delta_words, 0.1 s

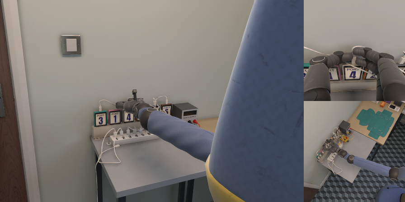R -106 438 1278, -33 18 93, 94 0 34, 1, tips 0 -15 158, 15 4 160, -15 13 160. Base. Camera 602, 1 31 95, 100 -4 0

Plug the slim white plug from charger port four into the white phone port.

R right 2 down 12 tipaway 0 close 1t500514492i500489493m500488494 B500500500
